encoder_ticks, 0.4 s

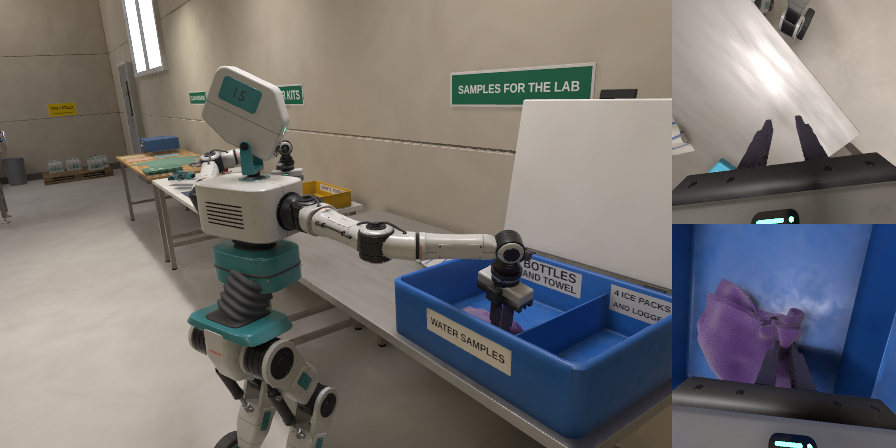R joints 97 112 -96 51 -79 90 -40, 133 -774 53, 20 13 -97, -34 -92 -19, 18. L joints 111 47 -99 90 -76 96 -102, 493 266 182, 0 0 -100, -57 82 0, 42. Torso joints 301. Base. Camera -962 -1156 687, 75 60 -28, 61 -79 -7
3153,3323,957,2629,1151,3071,1590,18,3313,2582,916,3076,1188,3142,883,42,301,0,0,2048

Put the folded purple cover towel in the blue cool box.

3099,3318,1067,2631,1119,3126,1605,8,3313,2582,916,3076,1188,3142,883,42,301,0,0,2048
